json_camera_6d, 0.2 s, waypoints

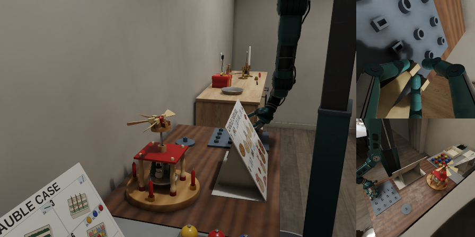R 375 52 1735, -68 60 42, -12 -66 74, 25, tips 0 -21 153, 18 11 153, -18 10 153. Base. Camera 612, -1 -96 -29
{"arm": {"position": [0.375, 0.052, 1.735], "rotation": [-0.722, -0.452, -0.524, -0.121, -0.663, 0.739], "gripper": 0.025, "thumb": [0.000, -0.021, 0.153], "index": [0.018, 0.011, 0.153], "middle": [-0.018, 0.010, 0.153]}, "base": [0.000, 0.000, 0.000]}

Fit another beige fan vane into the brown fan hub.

{"arm": {"position": [0.375, 0.052, 1.735], "rotation": [-0.723, -0.450, -0.523, -0.122, -0.663, 0.739], "gripper": 0.023, "thumb": [0.000, -0.017, 0.153], "index": [0.016, 0.009, 0.153], "middle": [-0.015, 0.009, 0.153]}, "base": [0.000, 0.000, 0.000]}
